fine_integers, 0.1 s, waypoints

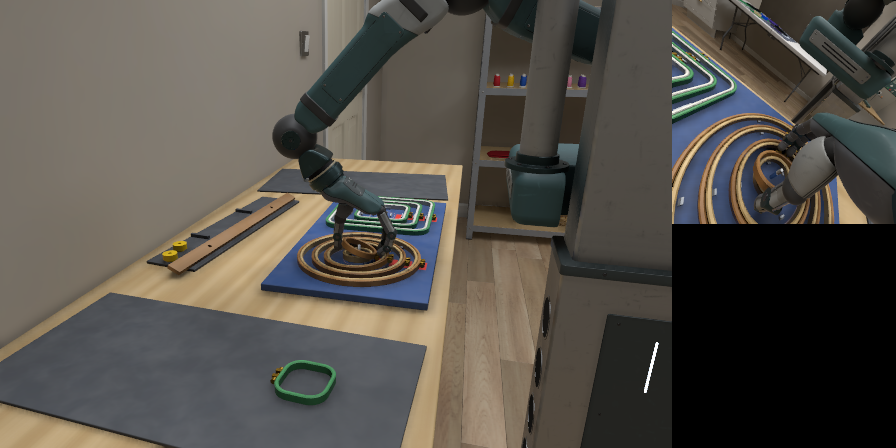R 5 446 45, 11 -1 -99, 3 -100 1, 66, tips 15 -1 125, 21 79 125, 4 81 126. Base. Camera -848 259 400, 91 26 -34, 27 -96 0
463,44646,4477,31277,472,1691,6580,1485,-76,12477,2147,7863,12544,370,8145,12557,0,0,0

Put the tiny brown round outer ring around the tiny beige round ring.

458,44644,4481,31278,457,1672,6679,1474,0,12505,2147,8211,12545,417,8394,12557,2,0,0
